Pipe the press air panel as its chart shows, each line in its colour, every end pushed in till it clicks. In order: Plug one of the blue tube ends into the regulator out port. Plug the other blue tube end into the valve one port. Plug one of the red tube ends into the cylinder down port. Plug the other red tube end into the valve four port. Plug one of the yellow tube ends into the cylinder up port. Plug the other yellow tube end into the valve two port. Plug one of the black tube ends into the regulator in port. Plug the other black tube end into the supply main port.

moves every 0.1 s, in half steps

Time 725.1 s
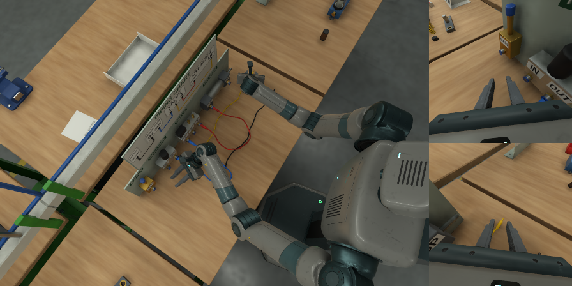C572 R536859459510574567599500486034e602821369 L442859314441572465449500586034e523803263

R502518510
R501538522
R501550528
R501546522
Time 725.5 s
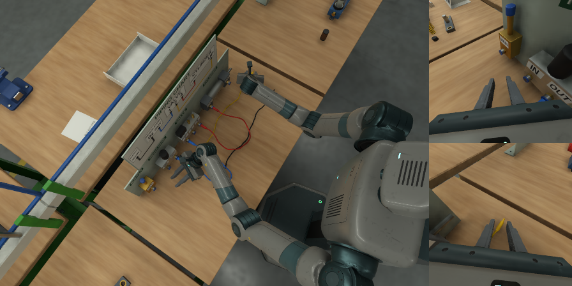C572 R536865462510574567599499486034e601820370 L442859314441572465450500586034e523803263

R502530512
R502516504
R500506500
R500500498
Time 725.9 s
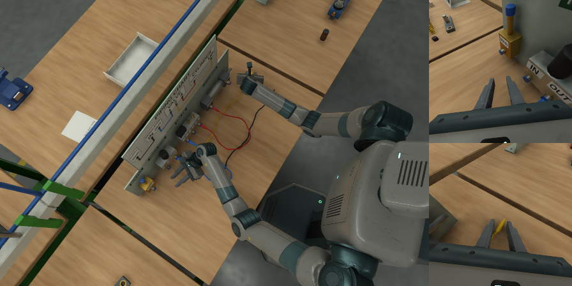C572 R536868463510574567599500486034e601820371 L442859314441572465450500586034e523803263

hold
hold
R500500498500500500466
hold
hold
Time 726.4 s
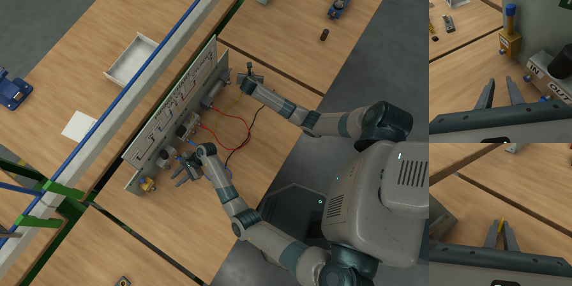C572 R536868463510574567599500486011e601820371 L442859314441572465449500586034e523803263

hold
hold
hold
R489498476498502500500e490500496
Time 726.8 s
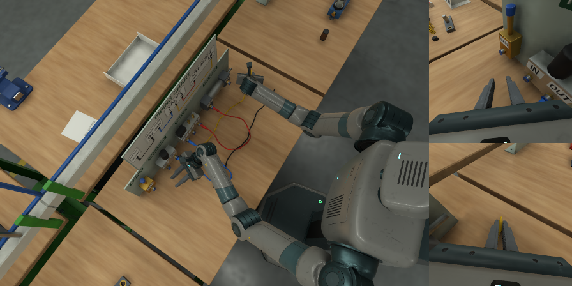C572 R536868463510574567599500486011e601820371 L442859314441572465449500586034e523803263

R475494451498504500500
R456494425498508500500
R446494409500510500500
R440494403500510500500
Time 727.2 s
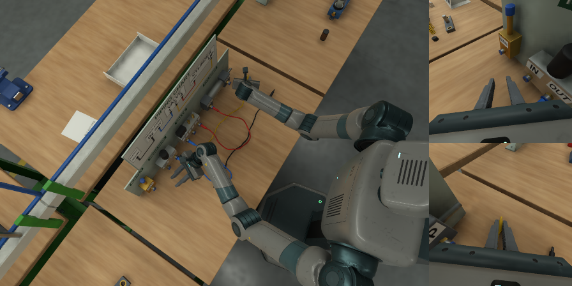C572 R531868454512574566598500482011e596821366 L442859314441572465450500586034e523803263

R440496399500510500500
R440496401500510500500
R442496403500510500500
R452496415500510500500
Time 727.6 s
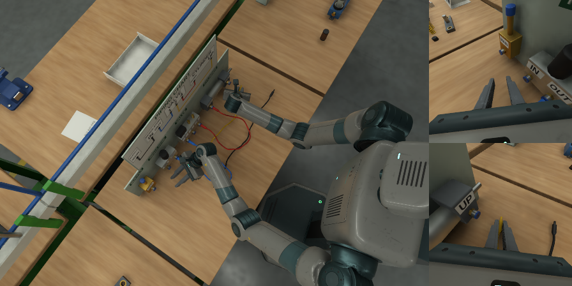C572 R521868438516574565597500477011e587820356 L442859314441572465449500586034e523803263

R462496433e459488471
R477496457
R488498480500502500500
hold
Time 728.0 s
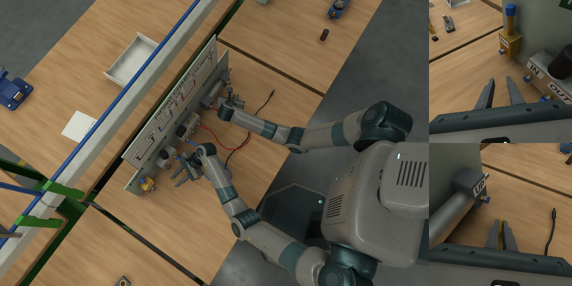C572 R515868430518574565597500474011e582819352 L442859314441572465450500586034e523803263

hold
hold
hold
L500498502500510498500
L500498508502520494500
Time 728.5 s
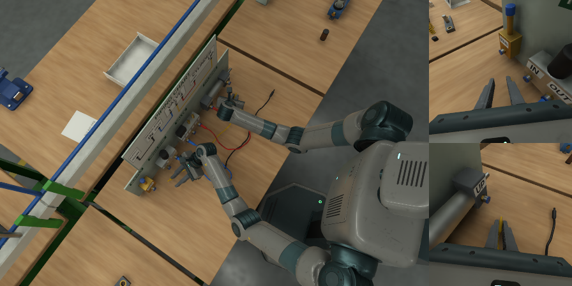C572 R515868430518574565596500473011e582819352 L442859314440573466450500587034e523803263

L500500512502534490500
L498500516504540488500
L500500518504546488500
L500500518504546488500
